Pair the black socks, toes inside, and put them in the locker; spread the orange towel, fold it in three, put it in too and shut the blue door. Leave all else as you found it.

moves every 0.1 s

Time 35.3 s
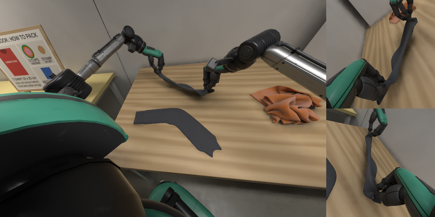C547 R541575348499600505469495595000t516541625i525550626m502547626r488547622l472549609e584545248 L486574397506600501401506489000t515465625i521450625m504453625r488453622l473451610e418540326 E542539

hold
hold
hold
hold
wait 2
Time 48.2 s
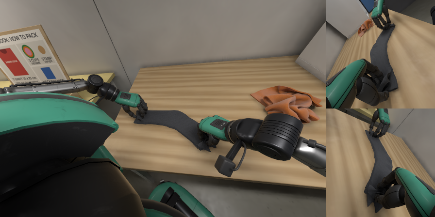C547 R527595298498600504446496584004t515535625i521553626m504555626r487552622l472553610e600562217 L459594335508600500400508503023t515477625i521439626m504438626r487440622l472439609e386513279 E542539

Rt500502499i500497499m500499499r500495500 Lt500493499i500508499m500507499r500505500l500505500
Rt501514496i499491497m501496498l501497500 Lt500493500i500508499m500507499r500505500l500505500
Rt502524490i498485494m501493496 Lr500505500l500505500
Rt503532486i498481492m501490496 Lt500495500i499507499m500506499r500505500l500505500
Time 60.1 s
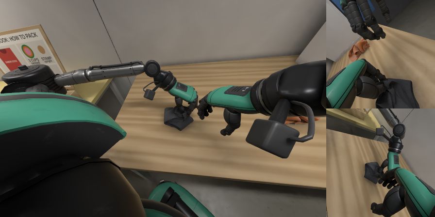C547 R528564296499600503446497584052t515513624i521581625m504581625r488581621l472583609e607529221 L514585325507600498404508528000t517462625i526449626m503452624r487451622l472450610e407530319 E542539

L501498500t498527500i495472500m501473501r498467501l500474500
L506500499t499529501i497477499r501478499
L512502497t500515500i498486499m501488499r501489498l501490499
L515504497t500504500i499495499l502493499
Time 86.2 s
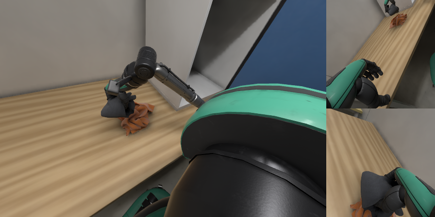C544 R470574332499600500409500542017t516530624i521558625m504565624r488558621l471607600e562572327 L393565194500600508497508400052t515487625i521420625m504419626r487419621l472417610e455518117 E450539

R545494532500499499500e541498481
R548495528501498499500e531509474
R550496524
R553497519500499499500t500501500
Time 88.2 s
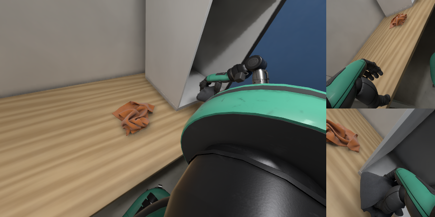C544 R568576368499600501426498568021t515526624i522559626m504566625r488557622l471607600e596575283 L393565194500600508497508400052t515487625i521420625m504419626r487419621l472417610e455518117 E450539

R506505553505517503500
R501505554505517504500
R498505555505517504500
R495505555505517504500e495493524
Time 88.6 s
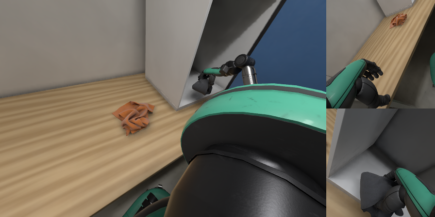C544 R569577390494600508444490583021t515526624i522559626m504566625r488557622l471607600e594573294 L393565194500600508497508400052t515487625i521420625m504419626r487419621l472417610e455518117 E450539

R491506554506516503500
R485506552505512503500
R479507551505509502500
R474508550505507502500
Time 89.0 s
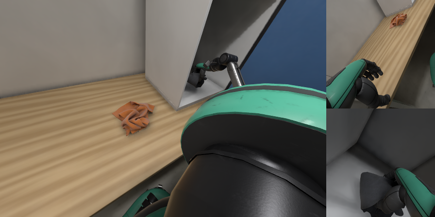C544 R564579409493599514457484589021t515526624i522559626m504566625r488557621l471607600e592568305 L393565194500600508497508400052t515487625i521420625m504419626r487419621l472417610e455518117 E450539

R471508549505505502500
R470508548505505502500
R470508547504505502500
R470509546504505502500
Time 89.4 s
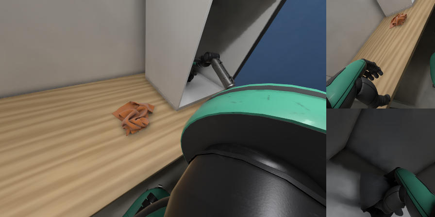C544 R551583432492598521464478591021t515526624i522559626m504566625r488557621l471607600e586560319 L393565194500600508497508400052t515487625i521420625m504419626r487419621l472417610e455518117 E450539

R471509543504505502500e481473530
R476512537504504501500
R482514532504503501500
R484518527503502501500
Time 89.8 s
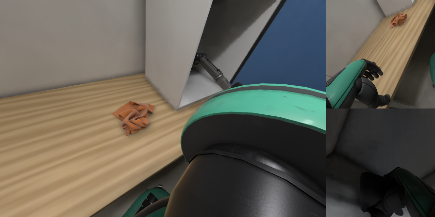C544 R543588447492596525469473591021t515526624i522559626m504566625r488557621l471607600e577552330 L393565194500600508497508400052t515487625i521420625m504419626r487419621l472417610e455518117 E450539

R484523523
R486526516
R490526510
R495519504
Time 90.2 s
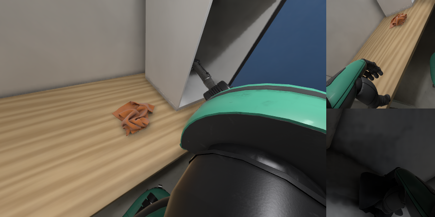C544 R539598453491596526470473591021t515526624i522559626m504566625r488557621l471607600e564555335 L393565194500600508497508400052t515487625i521420625m504419626r487419621l472417610e455518117 E450539

hold
R499501500
hold
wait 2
R500499500t500494501i500507501m500506501r499507502l500501500
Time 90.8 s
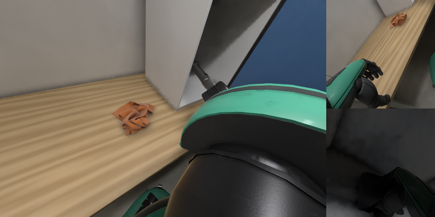C544 R539599453492596526470472591021t515526624i522559626m504566625r488557621l471607600e563556335 L393565194500600508497508400052t515487625i521420625m504419626r487419621l472417610e455518117 E450539

R500498500t499476501i500526502m500521502r499530503l500502499
Rt500465498i499541499m500536500r500542500
R500498500t500465496i499541496m500537497r501543496
Rt501472494i499529494r501527495
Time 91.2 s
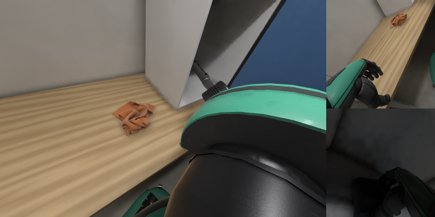C544 R539598453491596526470472591086t515496624i521597626m504599626r487597623l471609599e563556336 L393565194500600508497508400052t515487625i521420625m504419626r487419621l472417610e455518117 E450539

R500500500t501480493i500514495m500513496r500515496
Rt501487494
R500499500
R500498500t501498499
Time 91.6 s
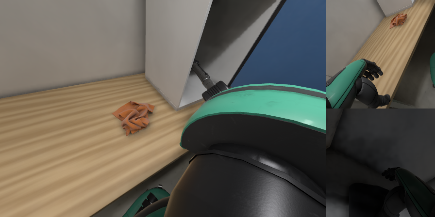C544 R539598453492596526470473591096t516476617i521611621m504611623r487611619l471609599e563556336 L393565194500600508497508400052t515487625i521420625m504419626r487419621l472417610e455518117 E450539

Rt501505502
R501495499t501506503
R504480495t499506503
R508464490
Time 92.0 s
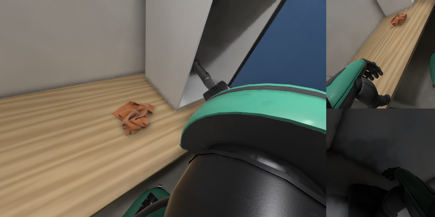C544 R540595452492596526470472591096t517481619i521611621m504612622r487612619l471609599e566555335 L393565194500600508497508400052t515487625i521420625m504419626r487419621l472417610e455518117 E450539

R514461482e535488488
R518468476t499501500e534498483
R522476471e529511478
R526482468e524519475
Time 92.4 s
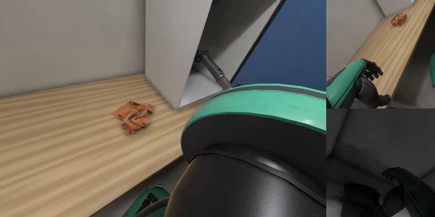C544 R546581443492596527470472591096t515483620i521611621m504612622r487612619l471609599e579554328 L393565194500600508497508400052t515487625i521420625m504419626r487419621l472417610e455518117 E450539

R529486465499500500500
R531490461498498499500
R532493457497497499500
R531496455496495499500
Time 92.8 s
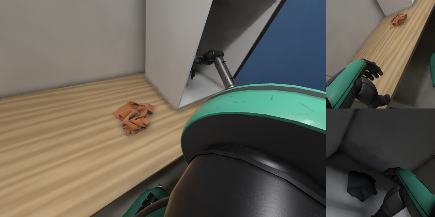C544 R556577430491596526468473591096t515483620i521611621m504612622r487612619l471609599e586564316 L393565194500600508497508400052t515487625i521420625m504419626r487419621l472417610e455518117 E450539

R530499455495494498500
R529500455495494498500
R528501454495494498500
R528501453495494498500
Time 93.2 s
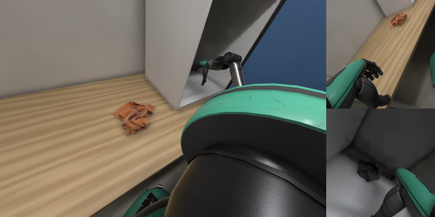C544 R568576409492598520460478589096t515483620i521611621m504612622r487612619l471609599e590572304 L393565194500600508497508400052t515487625i521420625m504419626r487419621l472417610e455518117 E450539

R527501453495494498500
R525501453495494498500
R519501452495493498500e507507471
R512501450496493498500e508506468
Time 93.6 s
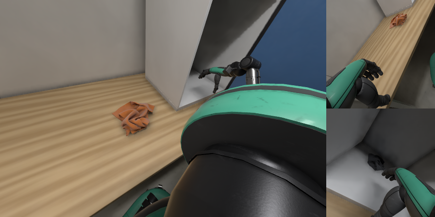C544 R578576389493599514452484586096t515483620i521611621m504612622r487612619l471609599e592576292 L393565194500600508497508400052t515487625i521420625m504419626r487419621l472417610e455519117 E450539

R506500448496492498500e508504465
R502501447496492498500e504505465
R500500458496494499500
R500501478
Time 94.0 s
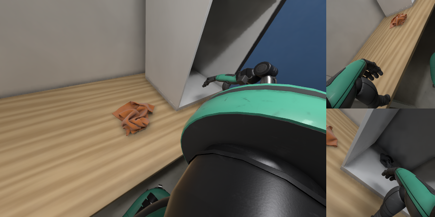C544 R579576370495599510444489582096t515483620i521611621m504612622r487612619l471609599e594578278 L393565194500600508497508400052t515487625i521420625m504419626r487419621l472417610e455518117 E450539

R500501494
hold
hold
hold
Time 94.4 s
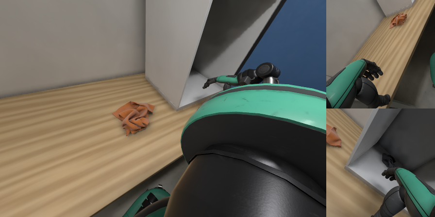C544 R579576367494600508443490581096t515483620i521611621m504612622r487612619l471609599e594579278 L393565194500600508497508400052t515487625i521420625m504419626r487419621l472417610e455518117 E450539

hold
R500495500e500497500 L500495500e500496499
R500488500e500491501 L501487500e500490498
R501479500501500500500e500485502 L501479499e500482496
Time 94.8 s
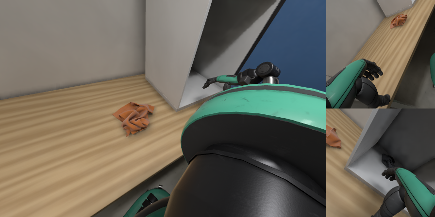C544 R578576368494599508443490581096t515483620i521611621m504612622r487612619l471609599e593579279 L393565195500600508497508400052t515487625i521420625m504419626r487419621l472417610e455519117 E450539

R501474499e501481503 L501474499500500501500e499479496
R500474499e501480503 L500474499e498478496
R500477500e501479502 L500476500e498478497
R499479500e501480501 L499479501e497477497
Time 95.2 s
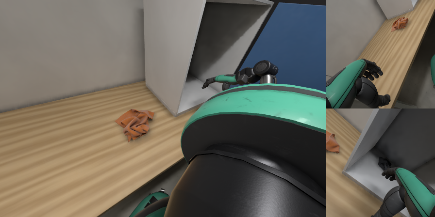C542 R575575370494599509442489581096t515483620i521611621m504612622r487612619l471609599e591580283 L390564196499600508497508400052t515487625i521420625m504419626r487419621l472417610e452519118 E450539

R500480500e501480500 L499481501e498478497
R500480500e501480501 L500481500e498478497
R500479500e500480501 L500479500e498478497
R500479500e500480502 L500479500e498477498
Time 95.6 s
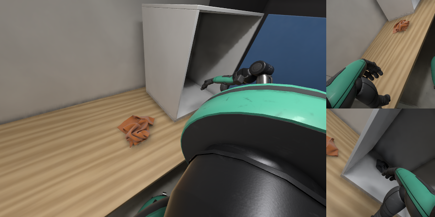C541 R572576373494599509442489581096t515483620i521611621m504612622r487612619l471609599e588582286 L387566199499600508497508400052t515487625i521420625m504419626r487419621l472417610e448521119 E450539

R500482501e499481501 L500482500500500499500e497477498
R499489501499500500500e498485499 L500489501e497479499
R499496500e498493499
L499500500
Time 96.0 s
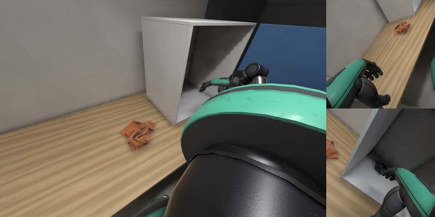C540 R570579375494600508442490581096t515483620i521611621m504612622r487612619l471609599e586584287 L385568201500600508497508400052t515487625i521420625m504419626r487419621l472417610e445520120 E450539

hold
hold
hold
B500500498
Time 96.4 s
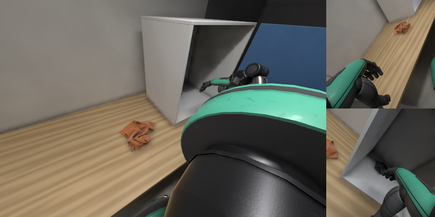C540 R570579375494600508442490581096t515483620i521611621m504612622r487612619l471609599e586584287 L385568201500600508497508400052t515487625i521420625m504419626r487419621l472417610e445521120 E450539

B500500486
B500499469
B500499452
B500499440
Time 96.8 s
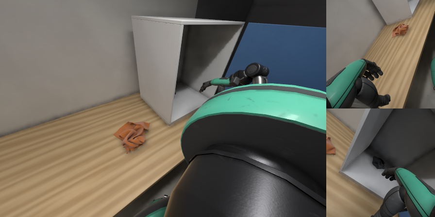C540 R570579375494600508442490581096t515483620i521611621m504612622r487612619l471609599e586584287 L385568201500600508497508400052t515487625i521420625m504419626r487419621l472417610e445521120 E450539

B500499435
B500498437
B500499446
B500499459
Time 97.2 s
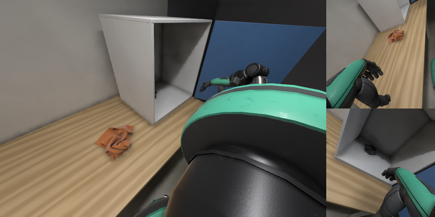C540 R570579375494600508442490581096t515483620i521611621m504612622r487612619l471609599e587584286 L385568201500600508497508400052t515487625i521420625m504419626r487419621l472417610e444521121 E450539

B500499478
hold
hold
hold
hold
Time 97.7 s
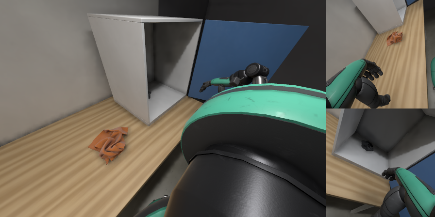C540 R570579375494600508442490581096t515483620i521611621m504612622r487612619l471609599e586584287 L385568201500600508497508400052t515487625i521420625m504419626r487419621l472417610e445521120 E450539

hold
Rt500501501i500498501m500499500
Rt500503502i500496502m500497501r500498501
Rt500506503i500495503m500496503r500497502l501498501
Rt500504502m500496503r500496502l501496502
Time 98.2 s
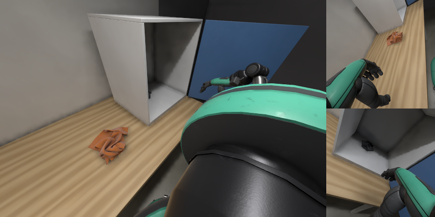C540 R570579375494600508442490581096t515486622i521608623m504609624r487610620l472607600e586584287 L385568201500600508497508400052t515487625i521420625m504419626r487419621l472417610e445521120 E450539

Rr500497502l500496502
Rr500498501l500497502
Rl500500501
hold
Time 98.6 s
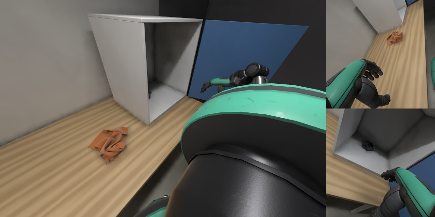C540 R570579375494600508442490581096t515488623i521606624m504607626r487607622l472605602e586584287 L385568201500600508497508400052t515487625i521420625m504419626r487419621l472417610e445521120 E450539

E511502
E537506
E572511
E604516
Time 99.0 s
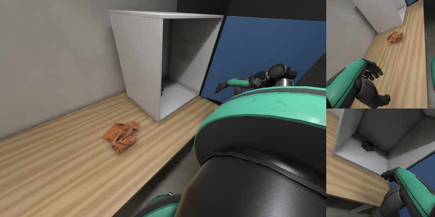C542 R593578361495600509457490590096t515488623i521606624m504607626r487607622l472603603e594584273 L382568221501600508481508402052t515487625i521420625m504419626r487419621l472417610e428520131 E460541

E624519
E626519
E609516
E576511
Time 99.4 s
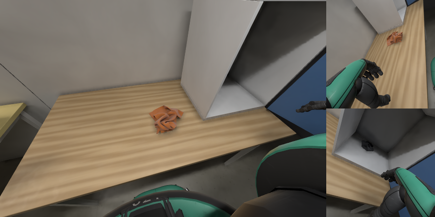C547 R644577303500600510505490599096t515488623i521606624m504607626r487607622l472603603e602582224 L391566280505600506436508423052t515487625i521420625m504419626r487419621l472417610e388519180 E489545

hold
hold
hold
hold
hold
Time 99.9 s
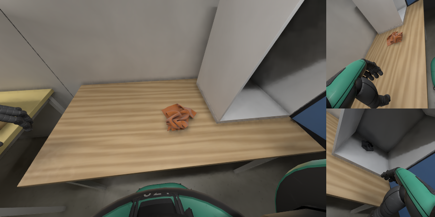C548 R650577289501600510514490598096t515488623i521606624m504607626r487607622l472603603e601582215 L396566291506600506429508430052t515487625i521420625m504419626r487419621l472417610e384518191 E494546

hold
R497501501500499500500t500503501m500499500r500499500l500499501 L502501501
R482505508499493500500t500511501i500494501m500494499r500494500l500495503 L510507508499497500500t500502500i500497500m500498500r500497500l500498500
R465510516498487500500t500516501i500489501m500488499r500488500l500491505 L519514516499495501500
R455512521498484499500t500514501i500487501m500488500r500488500 L524517520499494501500
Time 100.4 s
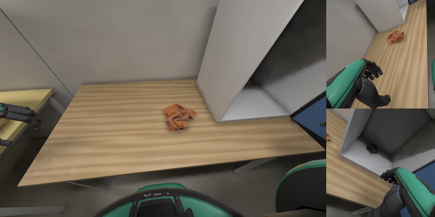C548 R643579292500600509505491599088t515497624i521599625m504601625r487601622l472599605e599583215 L400569294505600505432507427055t515488625i521418625m504418626r487417621l472415610e382518194 E494546

R454513522498484499500t500512500i500488500m500487501r500489500l500491504 L524517521499493501500
R454512521498483500500t500506500i500488500m500487501r500488500l500494502 L524517521499493500500
R454512520498483500500t500505500i500496500m500490500r500490500l500495501 L525516520500493500500
R454513520498483500500t500503500i500495500m500495500r500495500l500496500 L525516520500493501500
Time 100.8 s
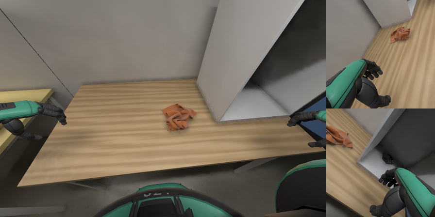C548 R626583300500600506484494599063t515508624i521586625m504587626r487588622l473589609e598585215 L409575301504600503438505422057t515489625i521417625m504417626r487417621l472415610e379517202 E494546

R455513520498484500500t500504500i500499500m500501500r500498500 L525517520500493501500
R455512521498484500500t500508500i500496500m500500499r500499500l500499500 L525517520500493501500
R455512521499483500500t500499500i501500500m500499500 L525517520499493501500
R454512521498483500500t500503500i500497500m500497500 L525517521499493501500
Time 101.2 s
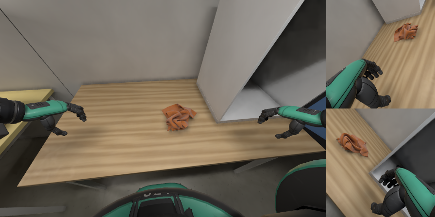C548 R605589309500600502459498591055t515514625i521583626m504584625r488584622l473586609e599585219 L420583310502600502447503415057t515489625i521417625m504417626r487416621l472415610e375520213 E494546

R454512521498484500500t500497500i500499500m500499500 L524517521500493501500
R454511521499490500500i500499500 L524517520500493501500
R455510521500495501500i500501500 L524517520499493501500
R454508521501500501500 L524517520499493501500
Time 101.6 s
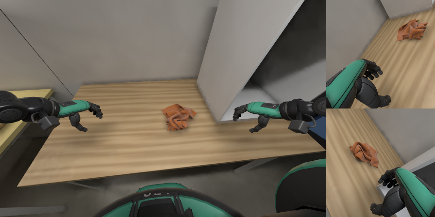C548 R586594318500600499445501583056t515511625i521582626m504583625r488584622l473586609e602584225 L430590319501600501456501410057t515489625i521417625m504417626r487416621l472415610e372529227 E494546

R454508521501502501500 L524517520500493501500
R454508522501503501500 L525517520500493501500
R457508520 L523516519499494501500
R472504513501502500500 L515510512
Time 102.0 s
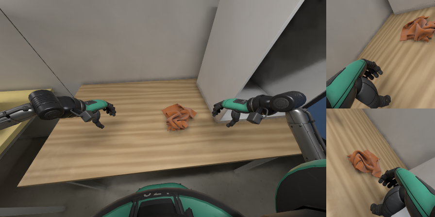C548 R569597326500600500447500585057t515511625i521583626m504583625r488584622l473586609e603585235 L439597326500600500464500407057t515489625i521417625m504417626r487416621l472415610e374540242 E494546

hold
R499499501 L500499499501499500500
R501500499500500501500 L500499498
hold
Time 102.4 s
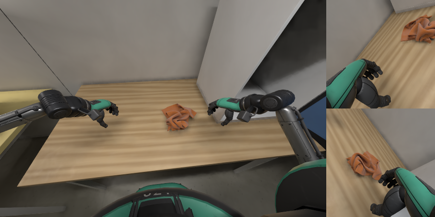C548 R565598328500600500448500585057t515511625i521583626m504583625r488584622l473586609e603585237 L442598328500600500466500406057t515489625i521417625m504417626r487416621l472415610e375541244 E494546

hold
R500500501
hold
R498500503501502500500t500505500i500495500m500495500r500495500l500496500 L509500506500503500500t500497500i500501500m500501500r501503500l500502500
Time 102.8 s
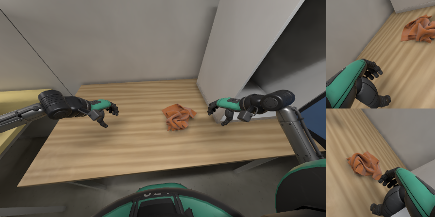C548 R565598328500600500448500585057t515511625i521583626m504583625r488584622l473586609e603585236 L442598328500600500466500406057t515489625i521417625m504417626r487416621l472415610e375541244 E494546

R494503508503506501500 L526501517501508500500t501492499i500504500m500502499
R490506513504509502500i500495500m500495500r500495500l500496500 L539502526502512499500t500497500i500502500m500501500e516519539
R489507515504510502500t500504500i500496500m500496500r500496500l500496500 L544503530502513499500t500493499i500505500m500503500e520518543
R490506515504510501500i500498500m500499500l500496500 L544502530502513499500t500503500i500500501m500501500
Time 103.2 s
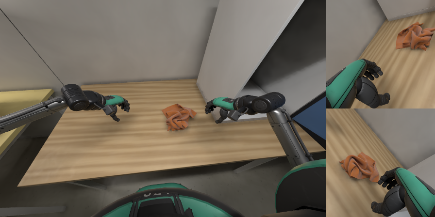C548 R561600333498600505457495590046t515516625i521577626m504577625r488578622l473581609e600588237 L455599337501600501453502412049t515484624i521420625m504419625r488419621l472417610e381548257 E494546

R490506514505509501500t500501500i500498500m500499500l500499500 L544502528502513498500t500503500i500499500
R489506513505509501500t500502500i500498500l500499500 L543502528502513498500i500498500
R489506513505510502500t500506499i500496499m500498500 L543502528502513499500
R490507513505510502500t500501500i500499500m500499500 L543502529502513499500
